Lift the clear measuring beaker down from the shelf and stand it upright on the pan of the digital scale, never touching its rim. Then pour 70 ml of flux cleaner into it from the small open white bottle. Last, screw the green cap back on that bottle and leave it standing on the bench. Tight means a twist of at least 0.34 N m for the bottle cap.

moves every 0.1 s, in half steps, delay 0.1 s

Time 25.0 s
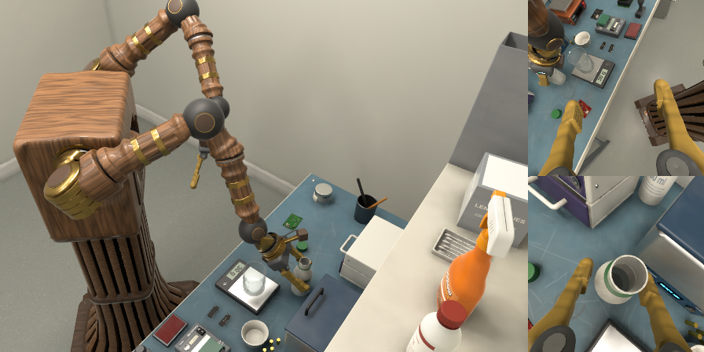C543 R540747419567574489484500401049e468641450 L477710463500573432400500500100e444623554

hold
hold
R496498501500500500493
hold
hold
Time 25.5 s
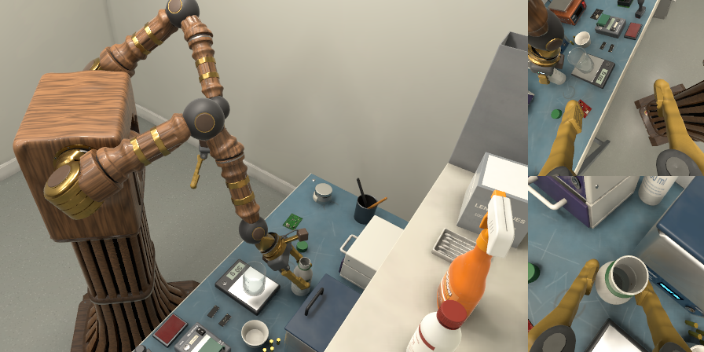C543 R540747419567574489483500401048e468641450 L477710463500573432400500500100e444623554

hold
hold
hold
R497498503
hold
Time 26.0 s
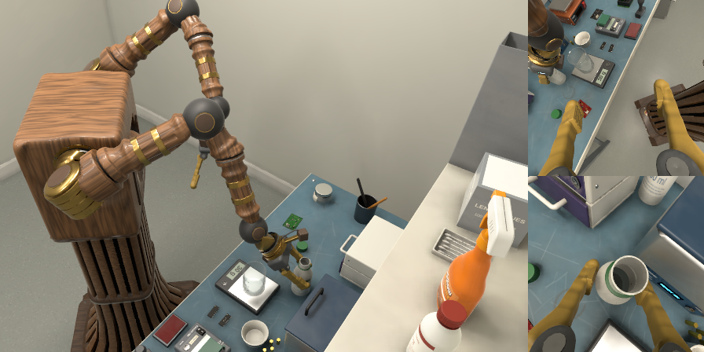C543 R540747419567574489483500401048e468641450 L477710463500573432400500500100e444623554

hold
R494480502e507500480
R492462502502500499500
R481434505507506502500
R468418513512514505500
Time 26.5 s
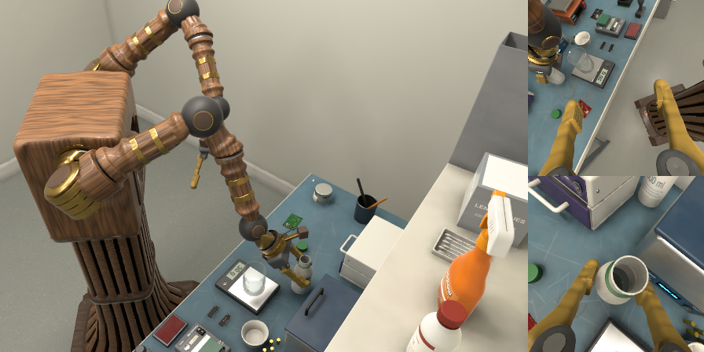C543 R540743420567574489483501401048e466637449 L477710463500573432400500500100e444623554

R445420521519522509500
R429436529524530512500
R416458535529536515500
R413474538531538517500
R409484541532540518500
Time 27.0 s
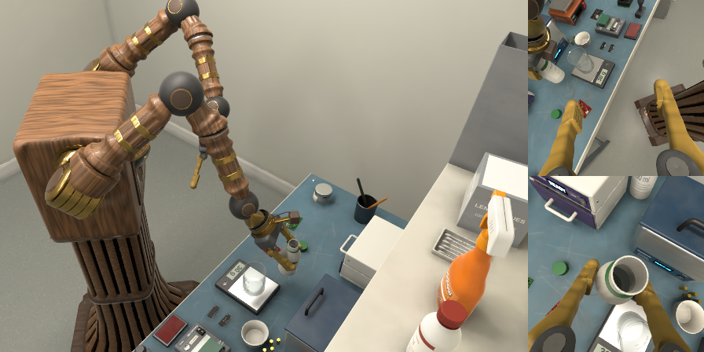C543 R528731425559580489464513408048e456621446 L477710463500573432400500500100e444623554

R409488541532540518500
R409490539534540518500
R413490538534538518500
R418492534536536517500
R427494530540532516500
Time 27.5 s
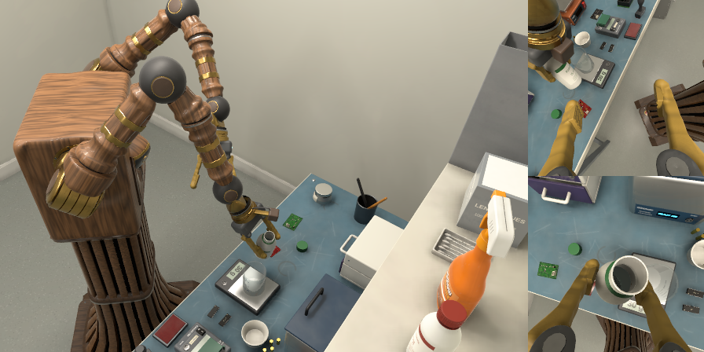C543 R512729432547588493440526425048e448612442 L477710463500573432400500500100e444623554

R442496522544524517500
R457500511548518516500
R474502503549510514500
R484506496551506513500
R492508494553502511500
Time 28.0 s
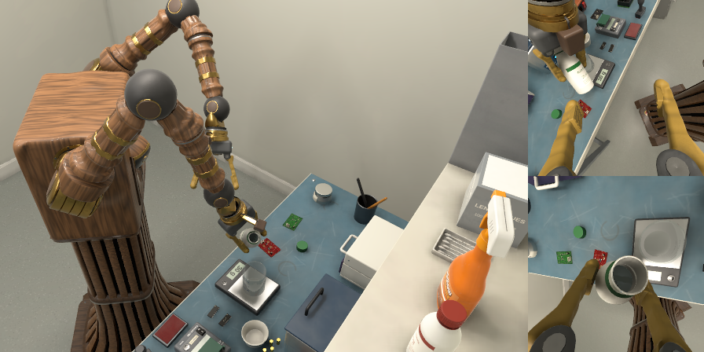C543 R504730435537592516428539443048e449610414 L477710463500573432400500500100e444623554

R496508493554500508500
R497510497554500508500
R496510501552500509500
R495510505548500508500
R495506505543500507500 L496498499
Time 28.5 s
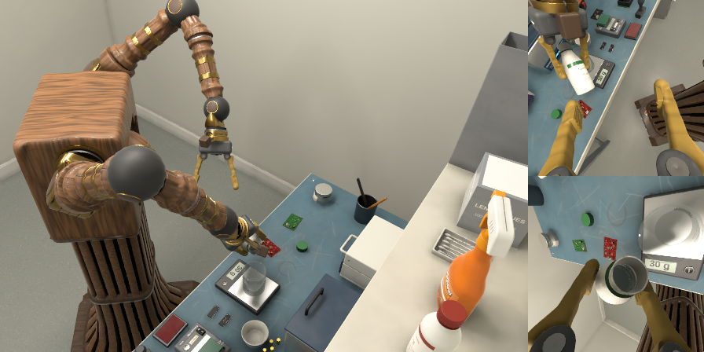C543 R504732435531583546425551459048e447626377 L477710463500573432400500500100e444623554

hold
R496500499517502502500
hold
hold
hold
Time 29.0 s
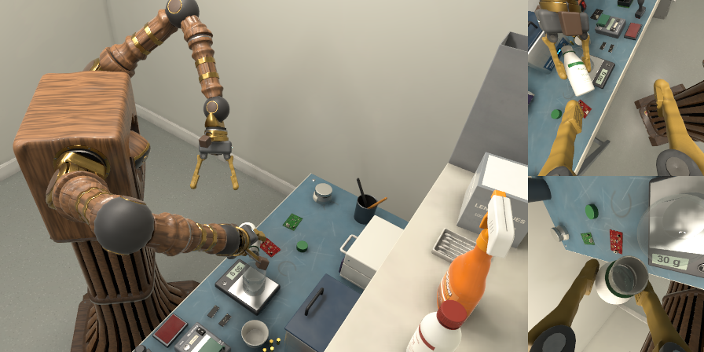C543 R504733435530577557424555466048e444636367 L477710463500573432400500500100e444623553

hold
hold
hold
R495496497
hold
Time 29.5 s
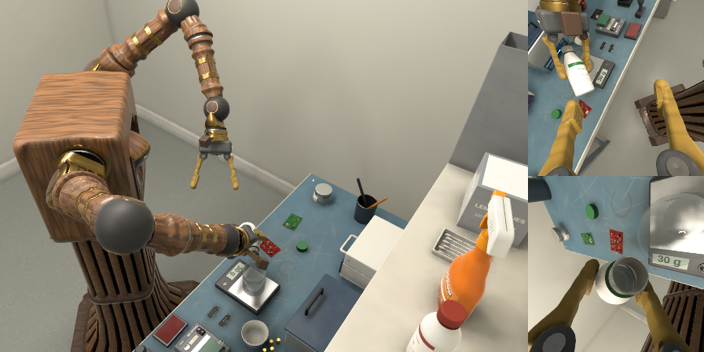C543 R503733435530577557423555466048e444636367 L477710463500573432400500500100e444623553

hold
hold
hold
hold
hold
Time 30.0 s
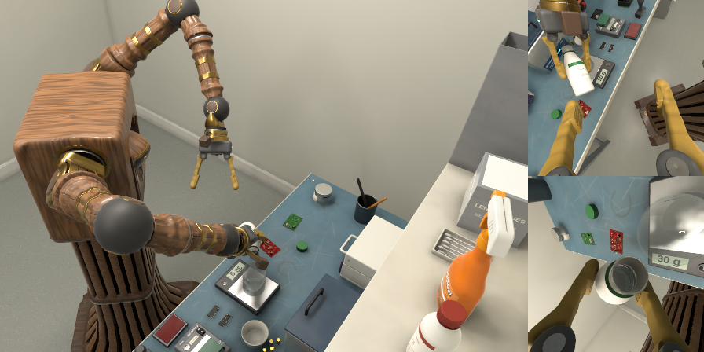C543 R503733435530577557423555466048e444636367 L477710463500573432400500500100e444623553

hold
hold
hold
R496498499511498501500e519536493
R496500501520498505500
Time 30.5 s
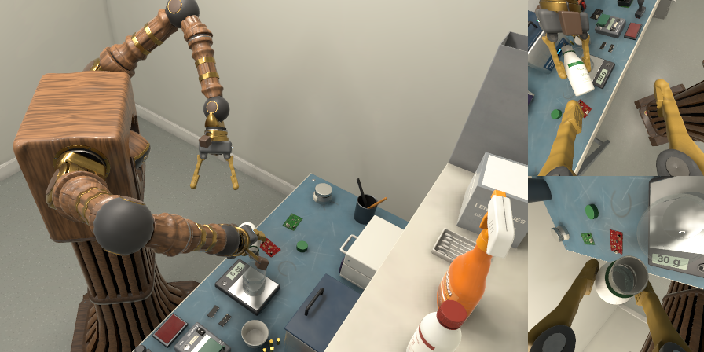C543 R503733435530576557423555466048e444636366 L477710463500573432400500500100e444623553

R496502499529500507500
R496500499531500506500
R495498497528500505500
R493496498524500504500
R495496495519500501500
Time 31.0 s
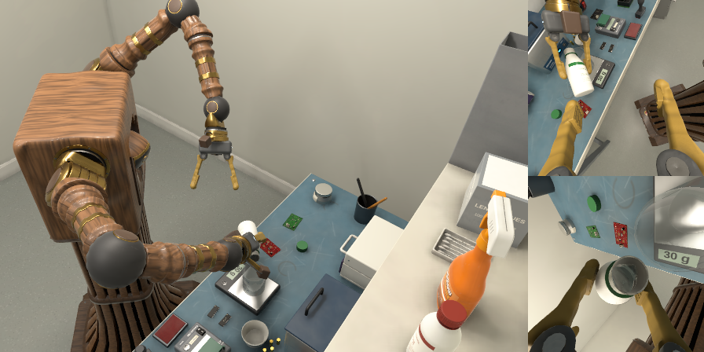C543 R503733436527567570421557475048e441647358 L477710463500573432400500500100e444623553

R495496495515500500500
R495494495513500501500
R495494495509502502500
hold
hold
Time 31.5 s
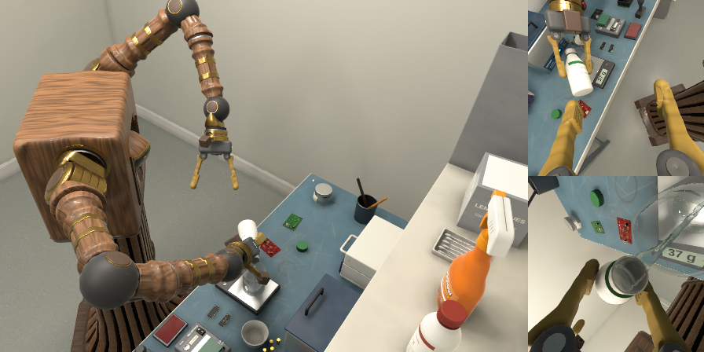C543 R503733436526560576421558481048e438656353 L477710463500573432400500500100e444623553

hold
R495496495500500500500
hold
hold
hold
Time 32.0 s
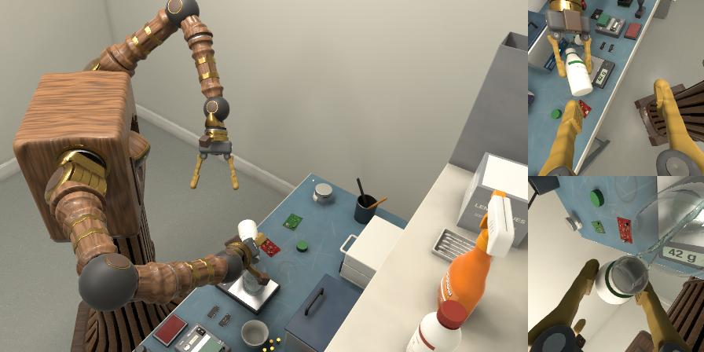C543 R503733436526559576421558482048e438656353 L477710463500573432400500500100e444623553

hold
hold
hold
R493492498504500501500
R493492498509500502500
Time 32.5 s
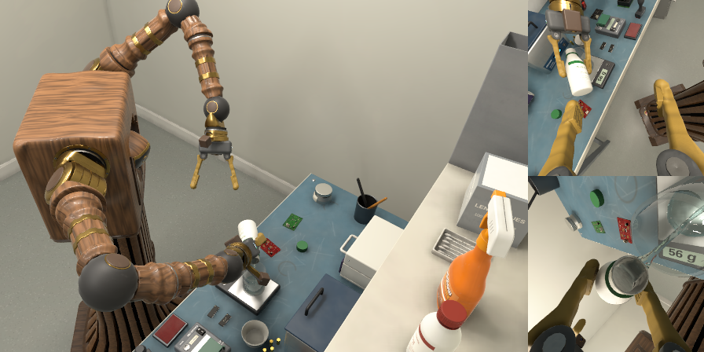C543 R503733436526559576420558482048e437656353 L477710463500573432400500500100e444623553

R493490498513500503500
R495490495515500502500
R495490495513500501500
R495490495511500501500
R495490495509500502500
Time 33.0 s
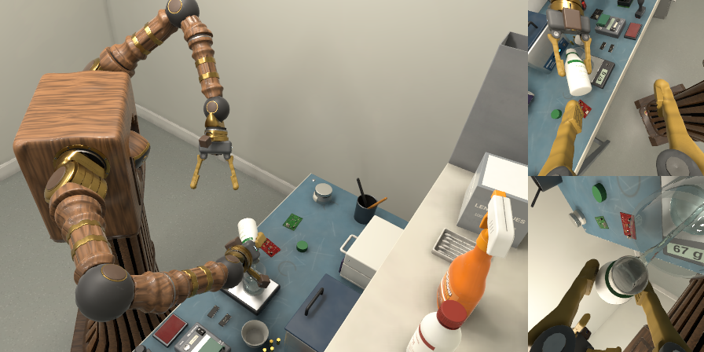C543 R503732436525553581420558487048e435662351 L477710463500573432400500500100e444623553

R495492495507500502500
hold
hold
hold
hold
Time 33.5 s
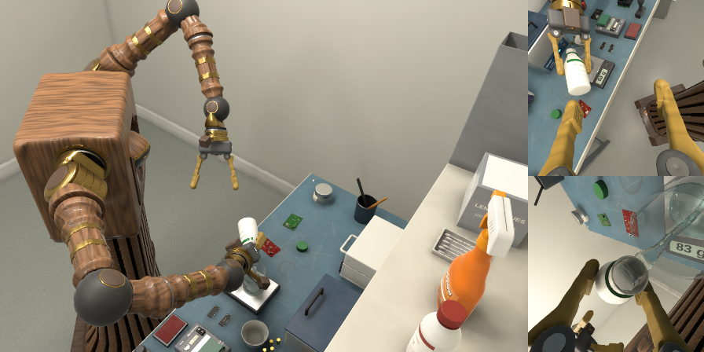C543 R503732436524550583419558489048e435663350 L477710463500573432400500500100e444623553

hold
hold
hold
hold
R495496495498500499500
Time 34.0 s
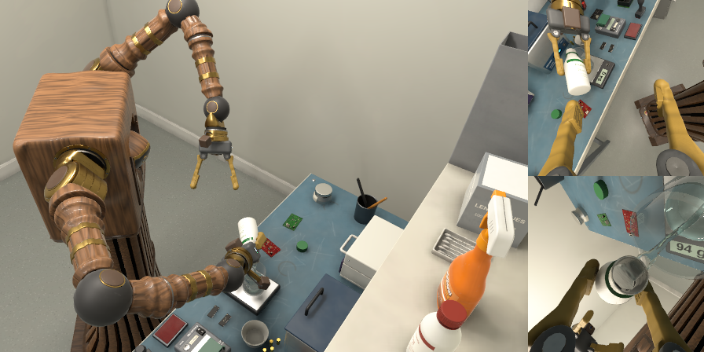C543 R503732436524550583419558489048e435663350 L477710463500573432400500500100e444623553

R493500496489502497500
R493504498480502495500
R493504498467502494500
R495502497457500493500
R498498494450500492500
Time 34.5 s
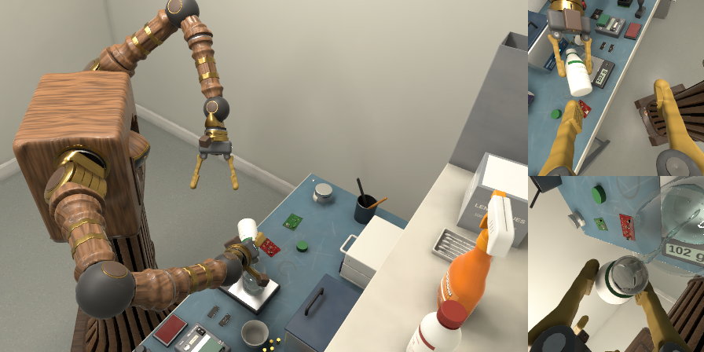C543 R503733436526560576421558482048e438656353 L477710463500573432400500500100e444623553

R498494492448500491500
R499492490448502491500
R499490488446502490500
R498488486446500490500
R499484488446500490500
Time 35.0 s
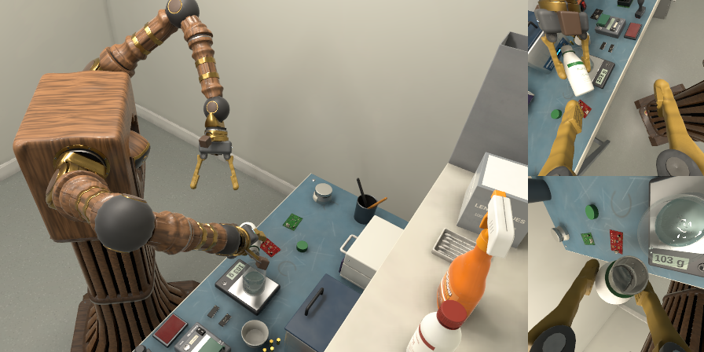C543 R504732435531580551424553462048e446630373 L477710463500573432400500500100e444623553

R497484490446500490500
R497484497448500491500
R496486501447500489500
R497488505447500489500
R500490506449494489500
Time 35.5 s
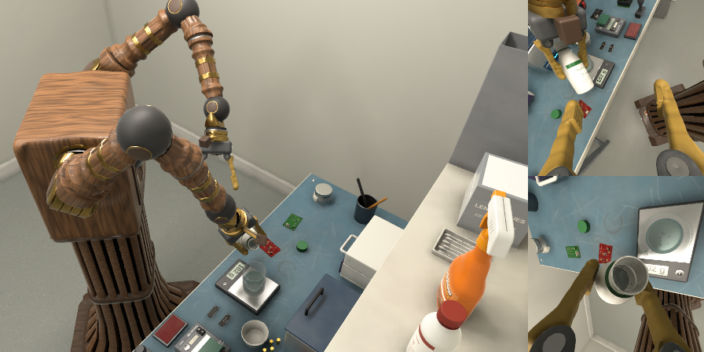C543 R504730434536591520427541446048e449611408 L477710463500573432400500500100e444623553

R504490509451488486500
R510494508457480485500
R516496506462470483500
R522500505468464482500
R526500504475458482500
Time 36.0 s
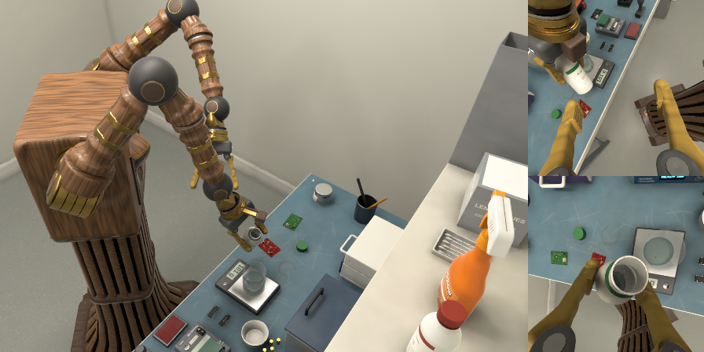C543 R506729436545590500440530426048e447609438 L477710463500573432400500500100e444623553

R527502501479456483500
R527502501481454482500
R527504501483452484500
R527506501483452484500
R528504503483452484500
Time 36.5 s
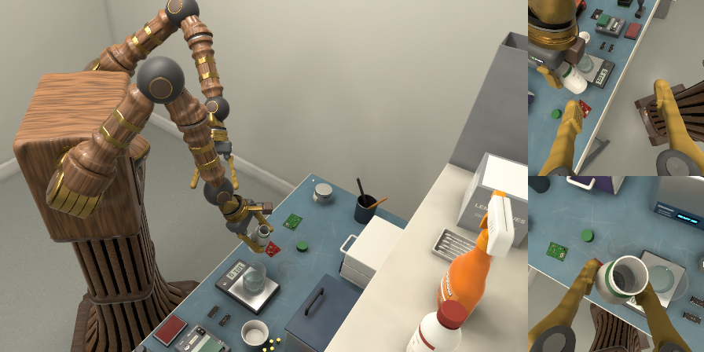C543 R512730436554584503468524408048e450613441 L477710463500573432400500500100e444623553

R528506503483452484500e545536482
R530504502483452484500e544534478
R528504503483452484500
R527504501485452483500
R527506501485452483500
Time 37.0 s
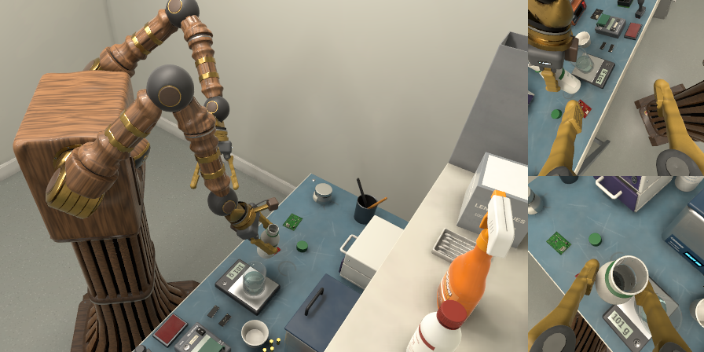C543 R519731436560579513501515401048e455617440 L477710463500573432400500500100e444623553

R528508503485452483500
R528512503483452484500
R526522504483454484500
R521536503484458486500e553562482
R515554502489470490500e557572489
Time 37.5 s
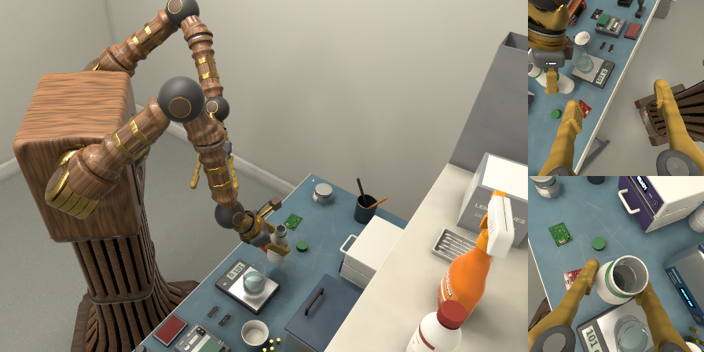C543 R525734437562574524533503406048e461623438 L477710463500573432400500500100e444623553

R506566500495482495500e557584505
R500566500e548584525
R497554503
R494536502
hold
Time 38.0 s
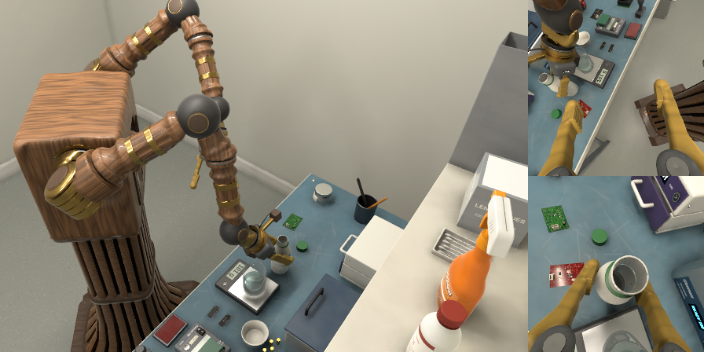C543 R526746437562574527540499408048e467634441 L477710463500573432400500500100e444623553

hold
hold
hold
hold
hold
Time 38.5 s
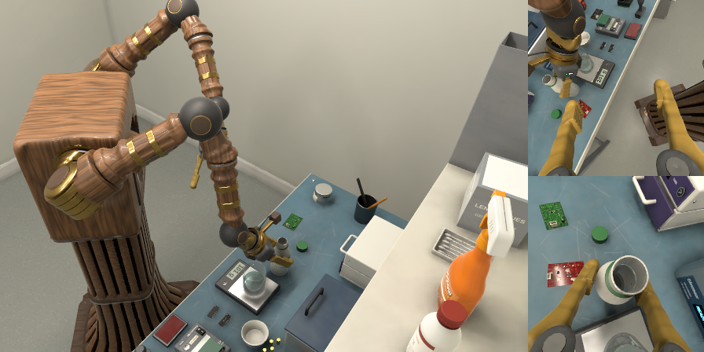C543 R526747437562574527540499408048e468635442 L477710463500573432400500500100e444623553

hold
R495500503
hold
hold
R496498501
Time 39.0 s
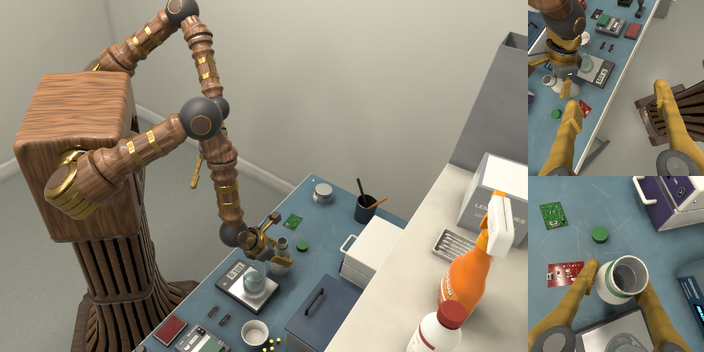C543 R526747437562574527540499408048e468635442 L477710463500573432400500500100e444623553

hold
hold
R496498501500500500527
hold
hold
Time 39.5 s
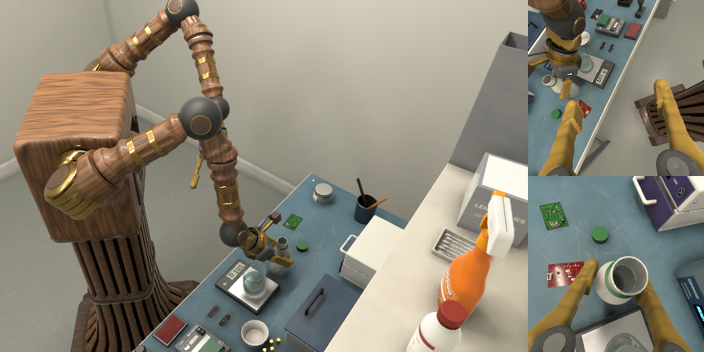C543 R526747437562574527540499408057e468635442 L477710463500573432400500500100e444623553

hold
R494498500 L498500499500498500500
R491486498500498500500 L505506495498492499500
R484468496498498501503 L513516488493486496500
R477440492497496503500 L524528481488476493500
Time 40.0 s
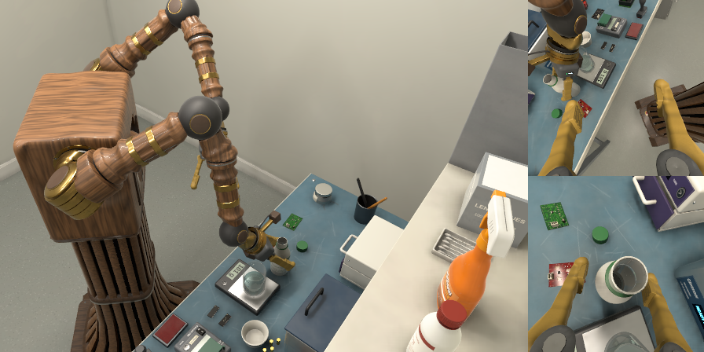C543 R525745437562574527540499409076e467633442 L478711463503572431400501497100e445624553

R468414490497494505505 L531536477483470492497
R461390486495492505500 L537540476481464491500
R454376483495492505500e430400446 L540542473480462489500
R454376483494490508500e422400434 L542542472480460489500
R458386490492488510500e422414417 L543542474480462489497
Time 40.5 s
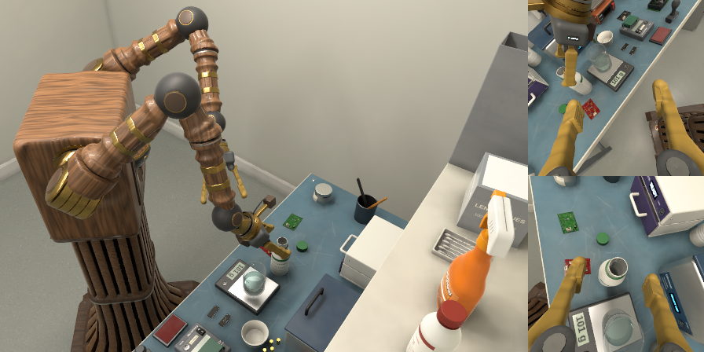C543 R519725434558577527544498410081e453615437 L486718458523563426403505474097e452635554

R474424505488482516500e452448420 L541542475480462489500
R498462517481476522496e490486461 L539542477480462489500
R527506530474468526500e540534525 L539542477480462489500
R548544541470464529491 L541542477480462489497
R557574551467460532500 L541542477480462489500
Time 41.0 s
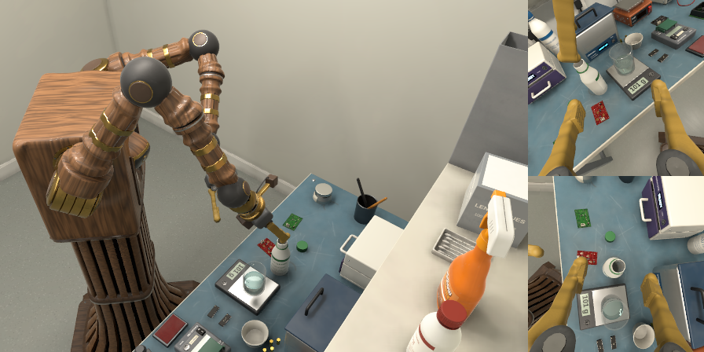C543 R521718437543587525559494419072e447609432 L494727454545552427413507450091e459652553

R559592557466456536496e604644628 L541542475480462489500e522612473
R560598561464456536500e603658601 L541542477480462489500
R561598558464456536496e599672575 L541542475480462489500
R559592552464458534500e590684559 L541542475480462489500
R555586552467460532500 L539542475480462489497
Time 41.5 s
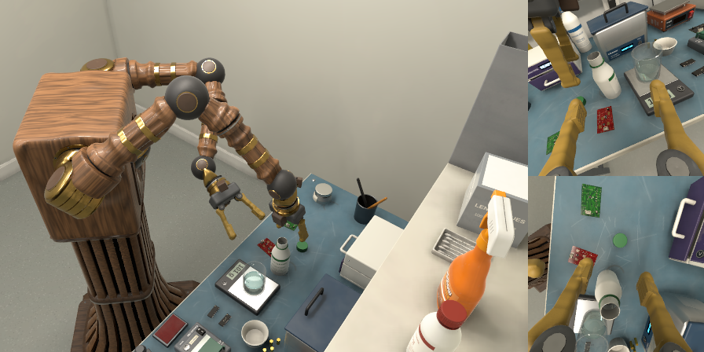C543 R532734448518597515579495439064e460627449 L502735449564540435427505432091e462668548

R540570543472468526500 L534538481481466491500
R529552532480476520500 L526530483483470492500
R513530519487484512500 L515518488490480494500
R505514511493492506497 L507510494
hold
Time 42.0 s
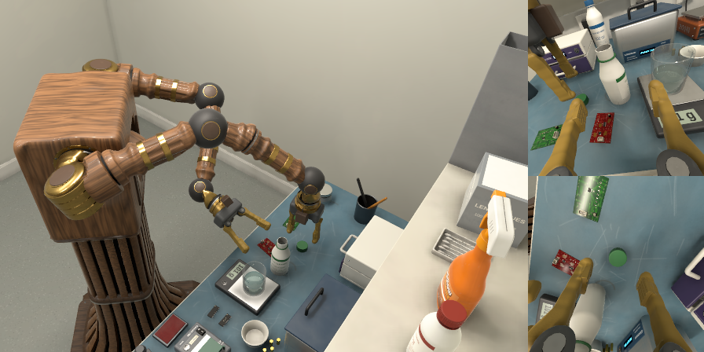C543 R541746455500600500590500456063e470653456 L508741446578530446443500418088e462686540

hold
hold
hold
hold
hold
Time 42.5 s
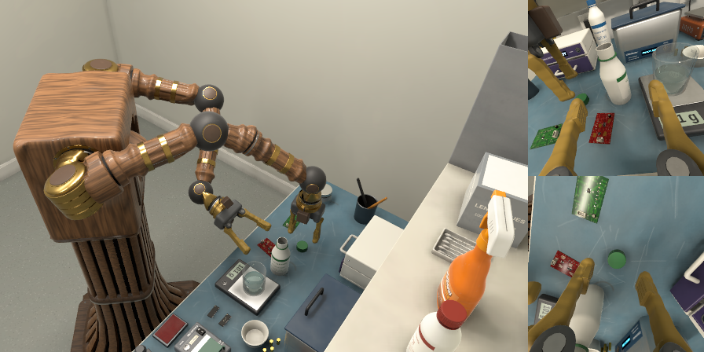C543 R541747455500600500590500456061e470654456 L509742446579530446443500418088e462686540

hold
hold
R493496498
hold
hold
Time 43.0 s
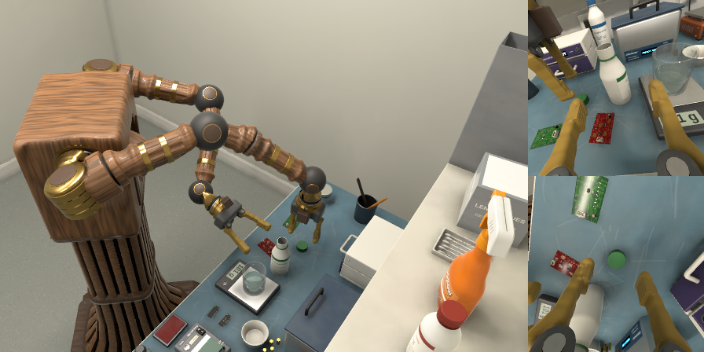C543 R541746455500600500590500456061e470653456 L509742446579530446443500418088e462686540

R494496500
hold
hold
R494514502 L510502491498500501492
R495532503502500499495 L526508481498500501482
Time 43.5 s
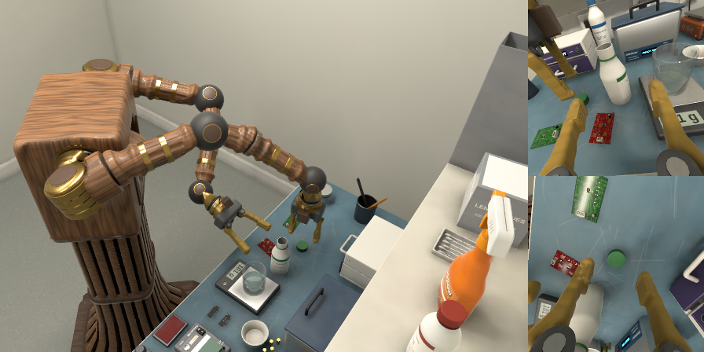C543 R541747455500600500590500456061e470654456 L509742446579530446443500418084e462686540

R495554503 L545514467
R494562502502500499490 L557520458
R494560502 L566522452
R492550500 L566522452
R492532502 L559520457
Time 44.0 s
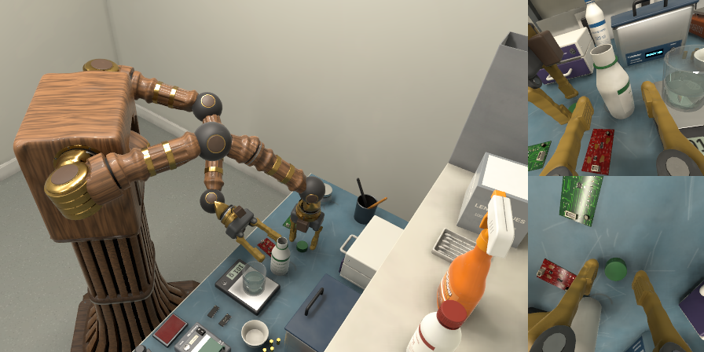C543 R542758456499600500590501456050e472662455 L520746438579529446443500418070e461690531

L547514465499500498497
L527508478
L513502488
hold
R491496498502500499465 L498498499500500500474
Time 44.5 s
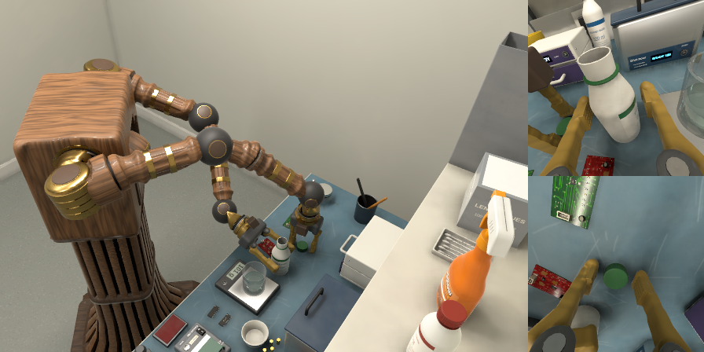C543 R542760456500600500590500456050e473664455 L527748434579529446443500418067e459694525

hold
hold
hold
hold
hold
